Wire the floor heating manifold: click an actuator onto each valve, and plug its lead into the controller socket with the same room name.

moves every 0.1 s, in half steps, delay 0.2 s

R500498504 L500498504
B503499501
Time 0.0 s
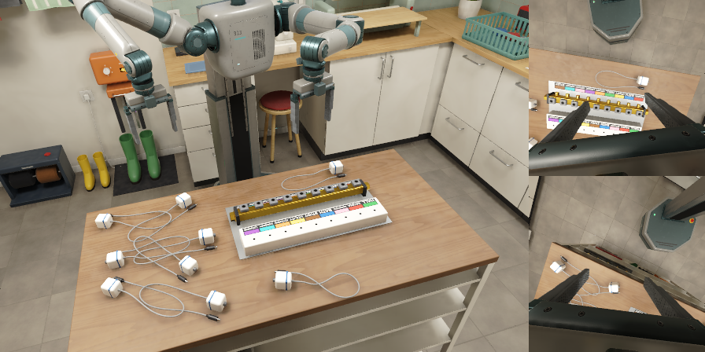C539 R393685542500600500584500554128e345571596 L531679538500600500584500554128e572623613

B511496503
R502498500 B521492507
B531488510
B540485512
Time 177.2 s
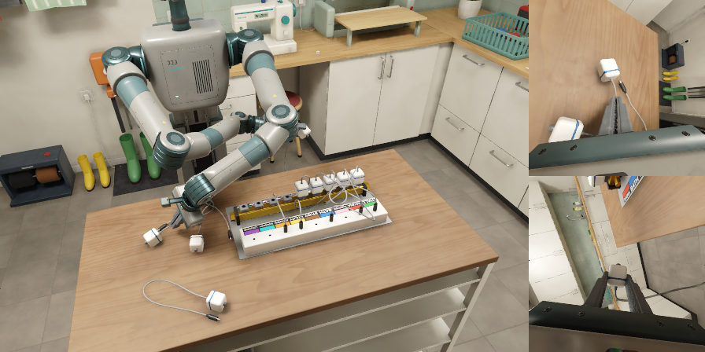C539 R527709581593530522464588532039e417670499 L411734479451582531459447574003e504660515

hold
hold
hold
hold
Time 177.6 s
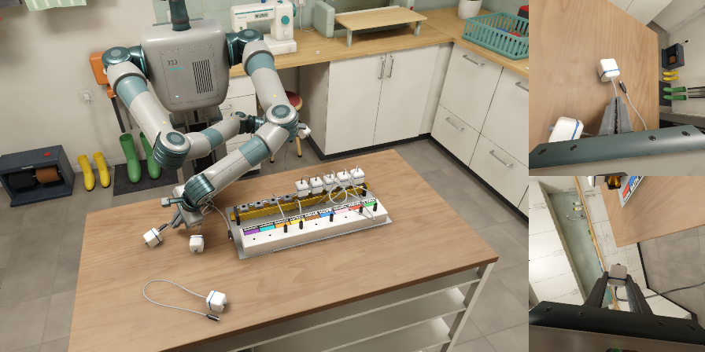C539 R527709581593530522464588532039e417670499 L411734479451582531459447574003e504660515

hold
hold
hold
hold
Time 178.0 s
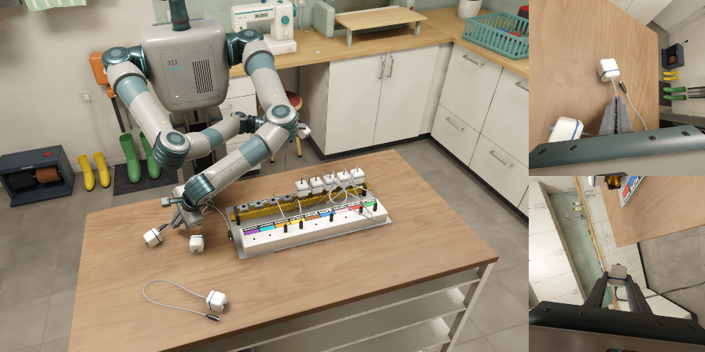C539 R527709581593530522464588532039e417670499 L411734479451582531459447574003e504660515

hold
hold
hold
hold
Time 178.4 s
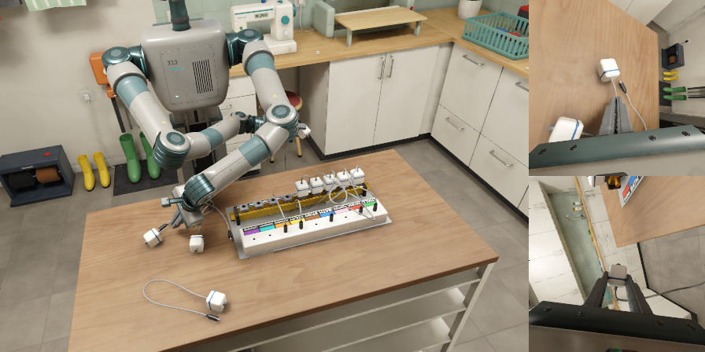C539 R527709581593530522464588532039e417670499 L411734479451582531459447574003e504660515

hold
hold
L500502502496498504500
L502508502487496507500
L504516504477494512500
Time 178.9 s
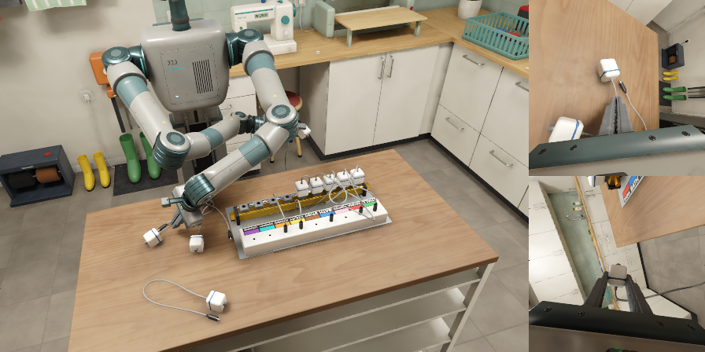C539 R527709581593530522464588532039e417670499 L411734479451582531459447574003e504660515

L506522504471492518500
L506520504473492516500
L504514504479494513515
hold
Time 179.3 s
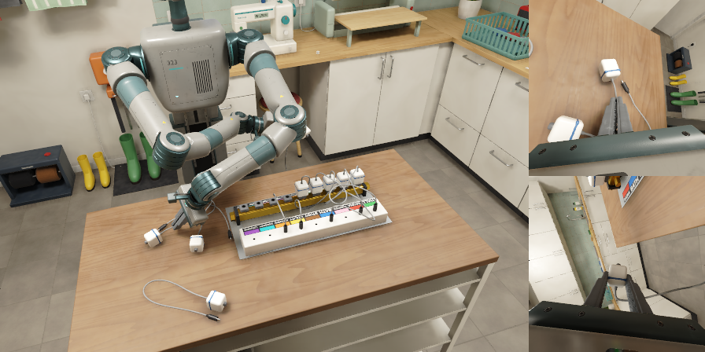C539 R527709581593530522464588532039e417670499 L411737480445581520460453579003e513662519

L498502504496500504500
hold
L500498502
L506486498
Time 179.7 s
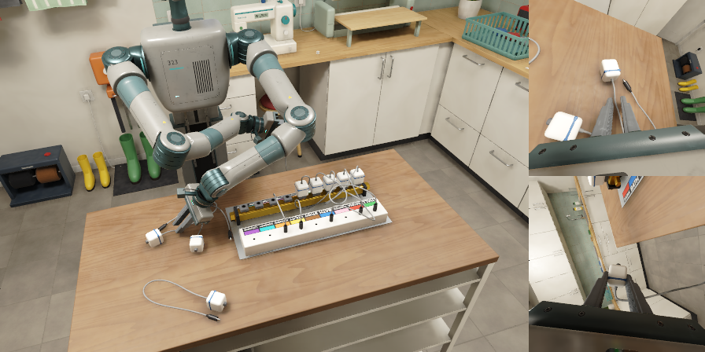C539 R527709581593530522464588532039e417670499 L412738480440579511460459582018e519665522

L518472497
L539444493
L561422490502498498500
L583404482504492494500
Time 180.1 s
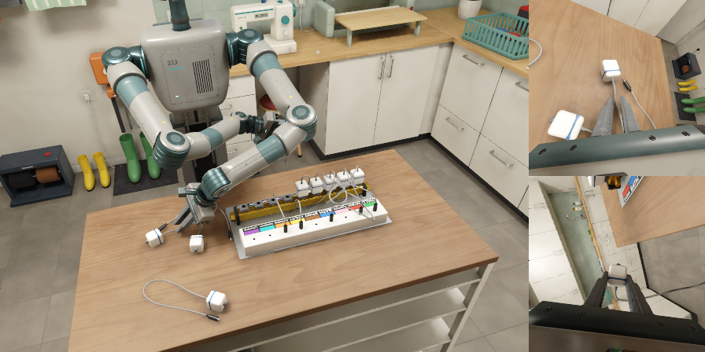C539 R527709581593530522464588532039e417670499 L413737479439579511461458582018e520664522

L598400479511486491500
L606400473513480489500e557420518
L608402469515476487500
L612404470517474485500
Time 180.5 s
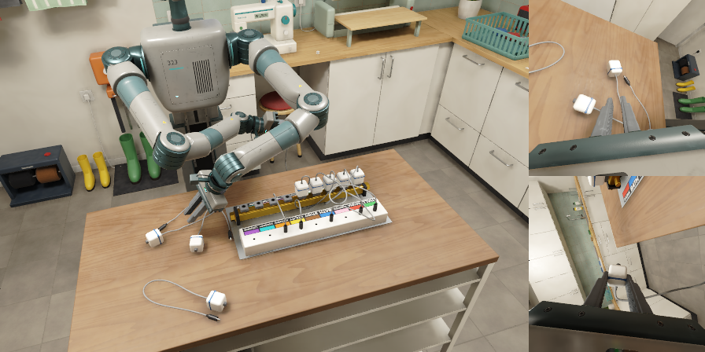C539 R527709581593530522464588532039e417670499 L427721476441580510456458579018e530653525

L614408472517474485510
L622414480517472485500
L627424491515472485500
L634436503515470485500
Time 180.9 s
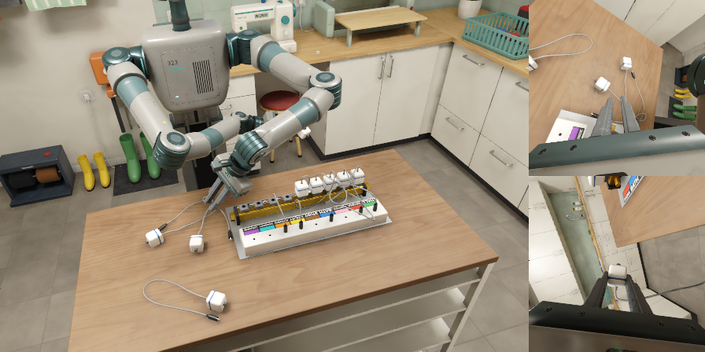C539 R527709581593530522464588532039e417670499 L448704471446584509440455566023e540639529

L637448513515470483500e551450546
L641462526515472485500e556458556
L640470536513472485500
L641482544513472485500
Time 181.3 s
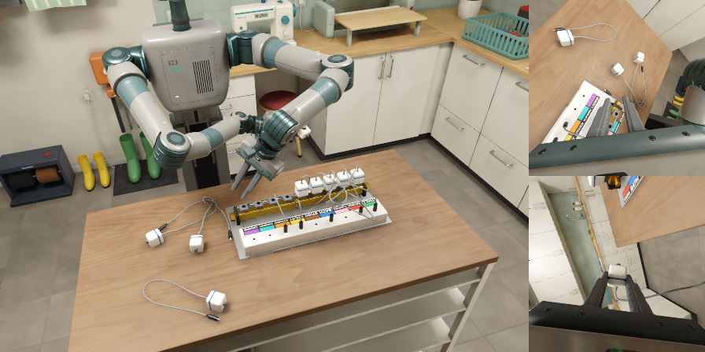C539 R527709581593530522464588532039e417670499 L473692470453588508425455549028e550629537

L641484548511472485500
L641486548511472485500
L641486550511470485500e549482574
L639486550511470487500e543486569
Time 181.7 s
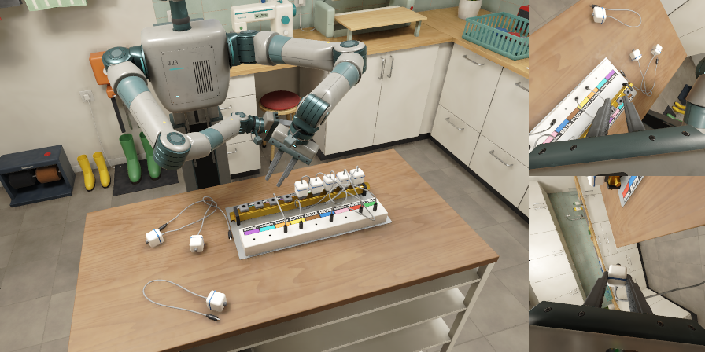C539 R527709581593530522464587532039e417670499 L499688477459591507414459531028e561623550

R496496502 L639488552509470487500e540486567
R498484502502500500500 L639490554509472487500
R498466500506502500500e507470492 L638492558509470485500
R500434500512506503500e511452489 L636494561509470485500
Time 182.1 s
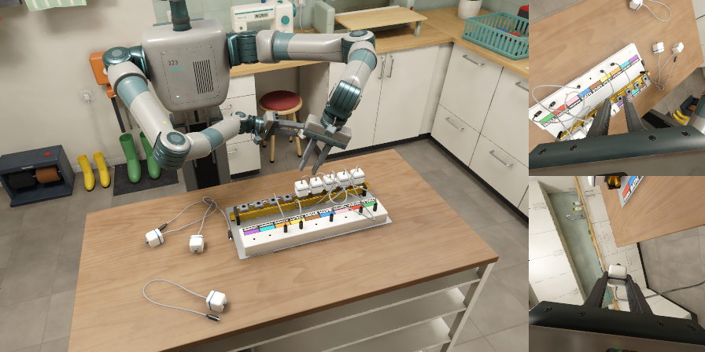C539 R527709581593530522464588532039e417670499 L525686485466594506407465512028e570620564

R502404502518508505500e515436487 L636498565507470484500
R502376502524510508500e517422487 L632500569507470486500
R502360502528512508500e517410487 L631502575507468486500
R502352502530514508500e517404489 L629504579507468486500
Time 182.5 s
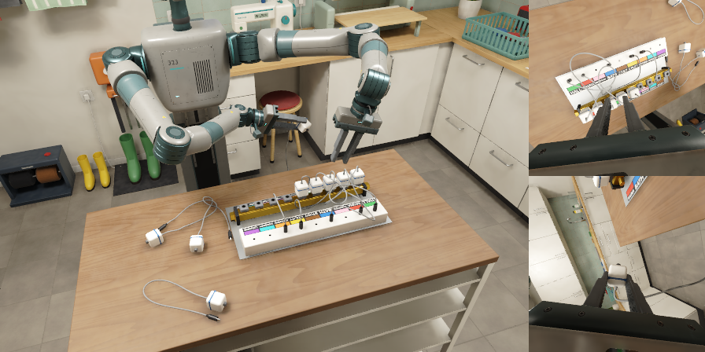C539 R528699580593531521463584539039e419663498 L551685496473596504404473492028e577619578

R504350502530514506500e516404495 L625506581505468486500
R502350502530514506500 L622508585505470486500
R502350502530514506500 L620510588505470486500
R502350500530514506500 L620512590503470486500
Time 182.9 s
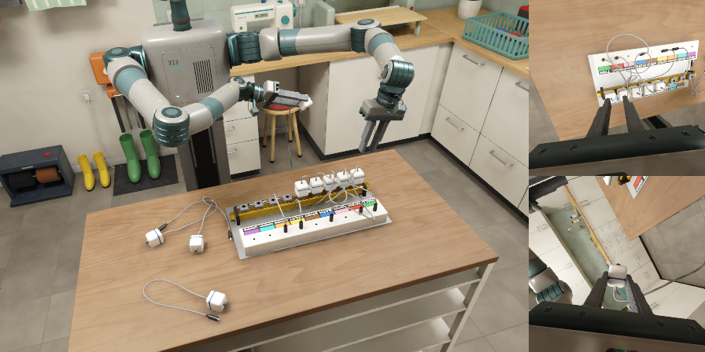C539 R529674580593533519463574556039e422646496 L575687509479598503406481472028e581621592

R506352498530514506500e506412506 L618514590503468486500
R515362491530514506500e502418506 L620512590503468486500
R525376482530512506500 L618512590503468486500
R538406467526512504500 L618512590501468486500
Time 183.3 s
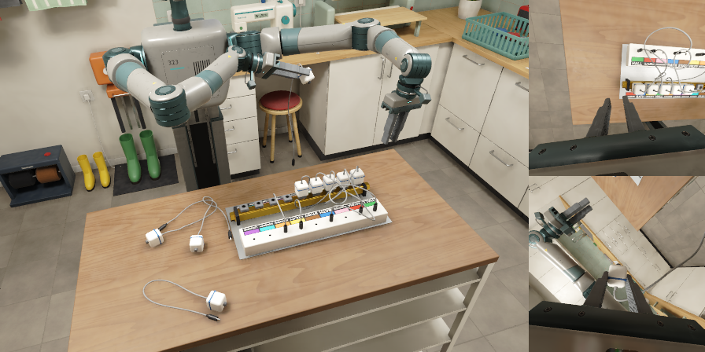C539 R530647580593534517465560572039e424629497 L597689525487599502412489454028e584624607

R549434455520510503500 L616512588501470488500
R556464448516508501500 L611512584501472488500
R560482444512506501500 L601512575501474488500
R562496440510506501500 L576508557499480490500
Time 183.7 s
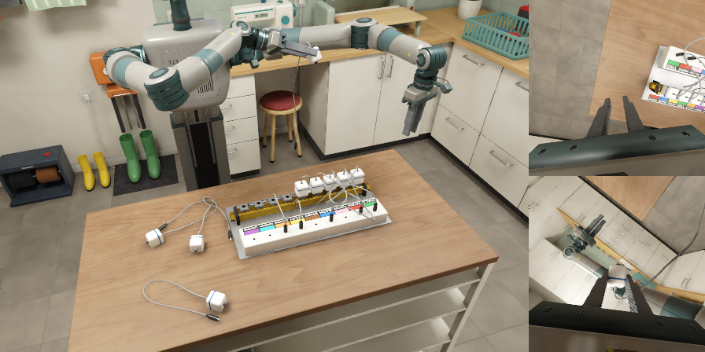C539 R537629575592535516469546583039e424619498 L620692541494600501423496437028e585627617

R562500440510506501500 L549502539498486494500
R562502442510506501500 L523498520
R560502444508504501500 L507496509
R562504442508504501500
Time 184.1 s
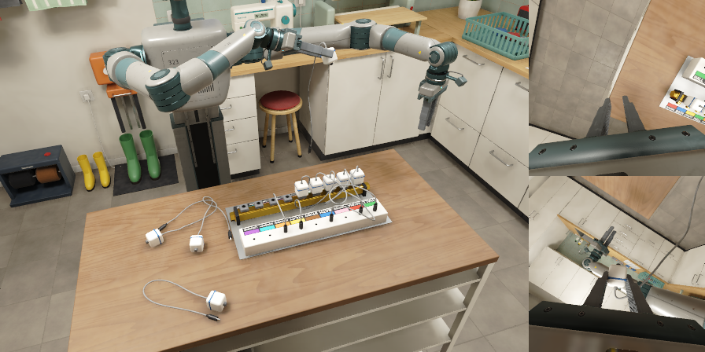C539 R549627564592535515471539587039e425620498 L635694552499600500432499427028e585629621

R562504442508504501500e519498515
R562504442510506501500 Le499492492
R558502446508506501500
R547500455506504500500
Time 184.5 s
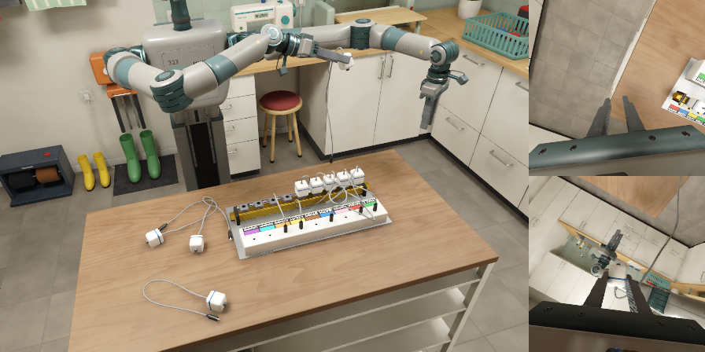C539 R561629553592535515473534590039e427621500 L637694553499600500433499426028e585629622

R532500466504504500500
R517498483
R504498494502502500500
hold
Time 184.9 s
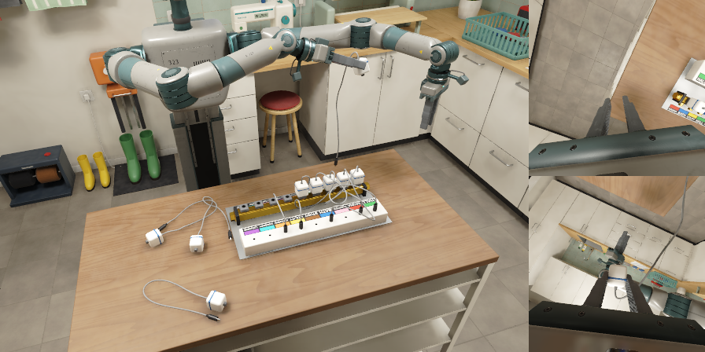C539 R571629544593535514475529592039e430621502 L637694553499600500432499426028e585628622

hold
L496498502
hold
hold
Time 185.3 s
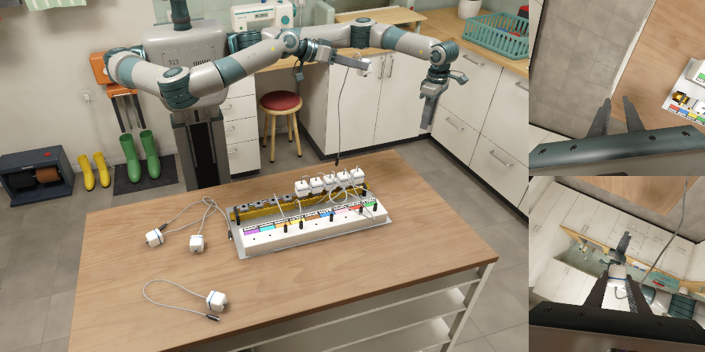C539 R572629543593535514476528593039e431621503 L637694553499600500432499426028e585628622

R496496504 L494496500
hold
R494496504 L494496500
hold
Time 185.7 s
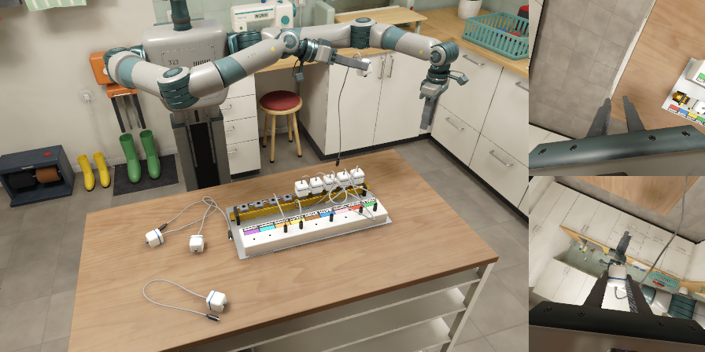C539 R572629543593535514476528593039e431621503 L636694553499600500432499426028e585628622

hold
hold
hold
hold
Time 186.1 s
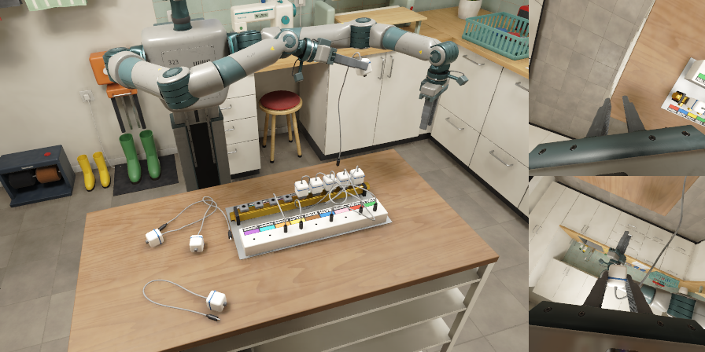C539 R571629544593535514476528593039e431621503 L636694553499600500432499426028e585628622

R494512502
R492530499502500502500
R488554497504500504500
R484568497504500504500
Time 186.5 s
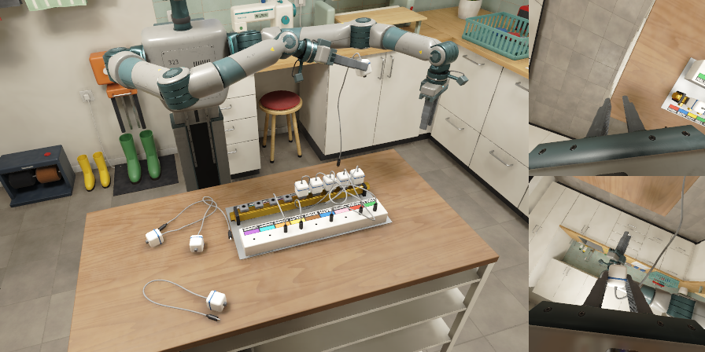C539 R571631543593535513476528593039e431621503 L636694553499600500432499426028e585628622

R478578494504500506500
R470580492504500506500
R451582485505500508500
R431582479507500509500
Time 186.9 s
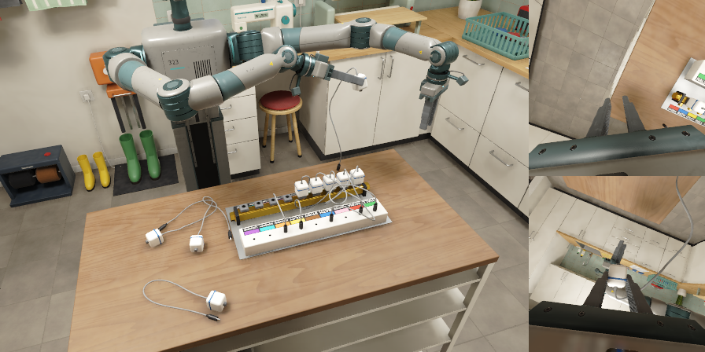C539 R569643542591538514475525593039e429629501 L636694553499600500432499426028e585628622

R406582469507500509500e429550453
R388582462507500511500e408544446
R379582458507500511500e397544447
R377580457507500511500e395542453
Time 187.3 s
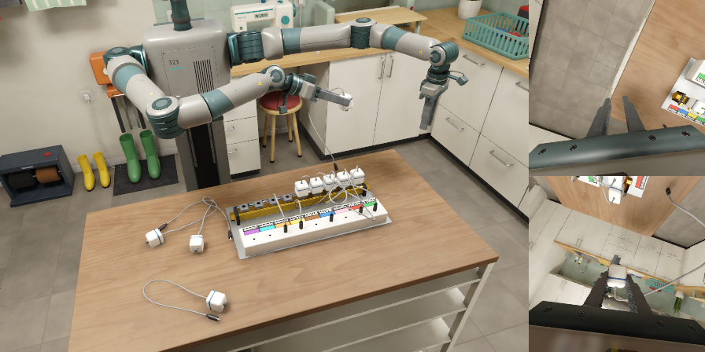C539 R556659537590542515474520594039e420639494 L636694553499600500432499426028e585628622

R377580457509500511500e393536459
R377582457509500513500
R379580452509500513500
R384578442507500513500
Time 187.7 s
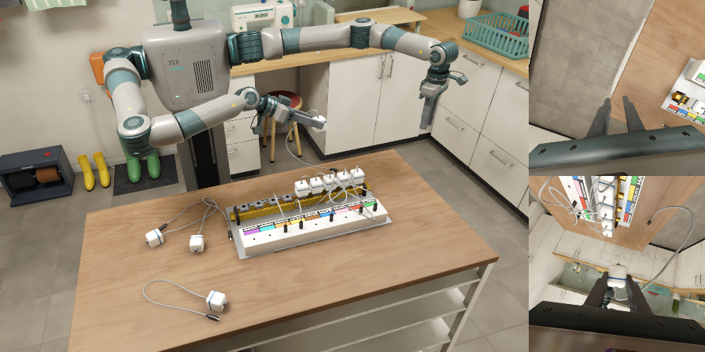C539 R534674529587547517474514596039e400648485 L636694553499600500432499426028e585628622

R395572423507500511500
R410568406507502511500
R433568399507502511500
R454572407507502511500
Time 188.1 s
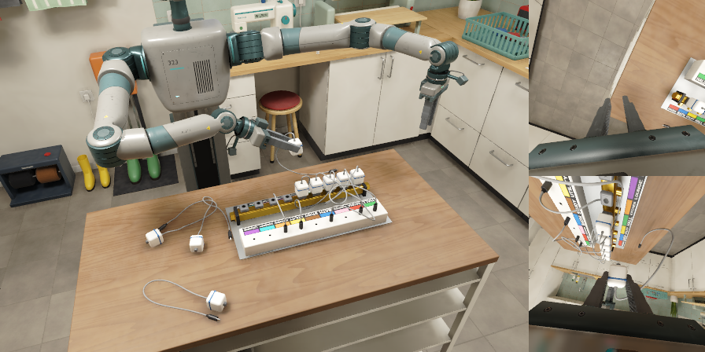C539 R514688517583552519473507596039e379652480 L636694553499600500432499426028e585629622

R478578436505502508500
R494580464504502506500e508534507
R503578488e517540509
R504568496500500502500
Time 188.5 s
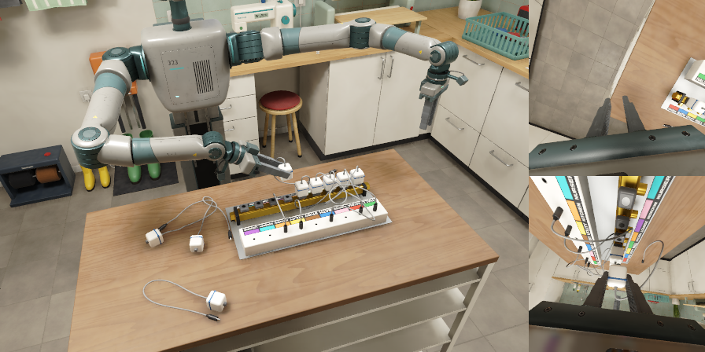C539 R507702502580556521474501597039e369651478 L636694553499600500432499426028e585629621

R502556502
R500542502
R500524502
hold
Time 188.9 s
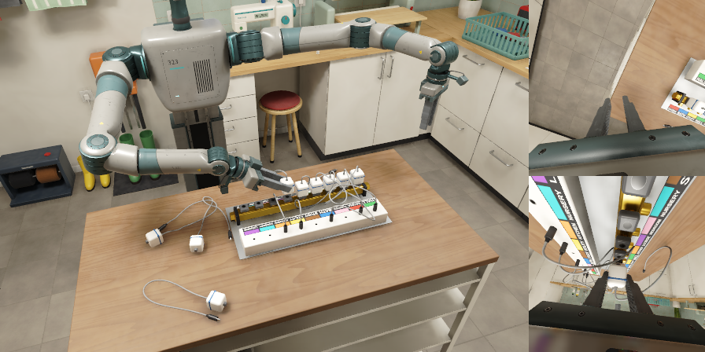C539 R508714501580557521474500597039e371658480 L636694553499600500432499426028e585628622

R498500504
hold
hold
R496500502
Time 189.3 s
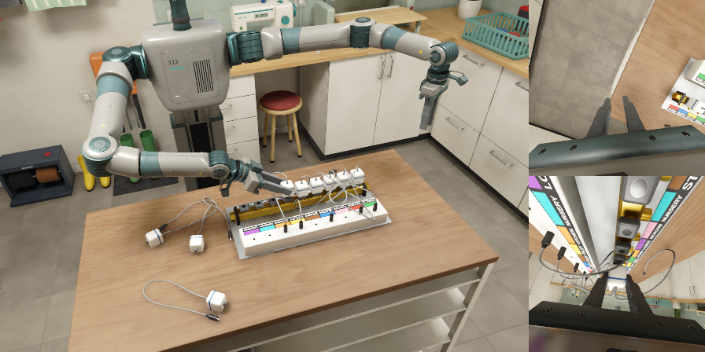C539 R508717501580557521474500597039e371660481 L636694553499600500432499426028e585628622

R498504502502500502500
R498508502
R498510502
R496514504
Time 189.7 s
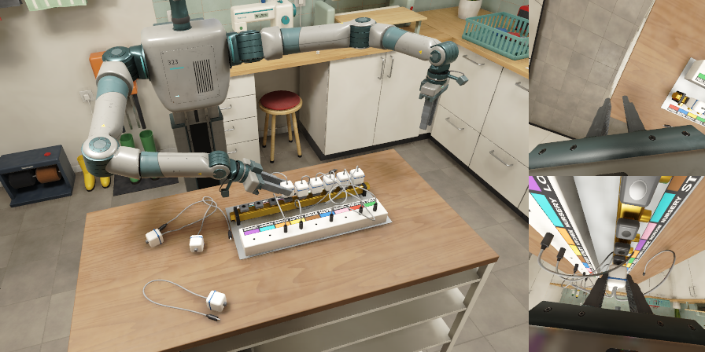C539 R508718501579557522474500597039e371661481 L636694553499600500432499426028e585628622

R496520504500500502500
R496526506500500504500
R498532506499500508500
R497538508
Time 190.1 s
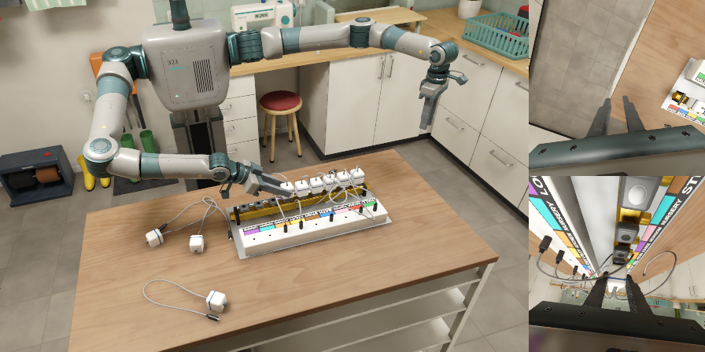C539 R508719501579557522474500597039e371662481 L636694553499600500432499426028e585628621

R497538508501500510500
R497540510
R495538508
R496526506500500506500
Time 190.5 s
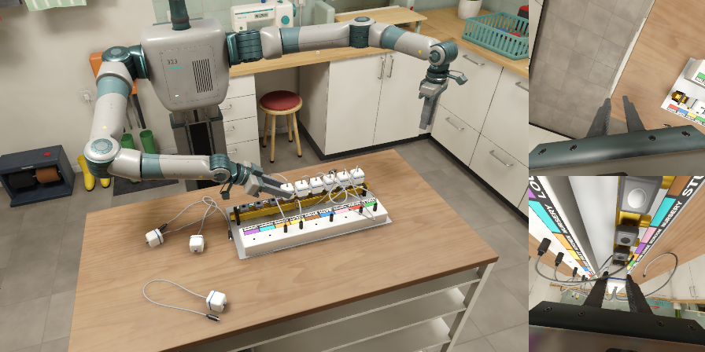C539 R508720501579557521474499597039e372663481 L636694553499600500432499426028e585628621

R496512504500500504500e506496498
R496502504500500502500
R498494502500500500500
R498492504
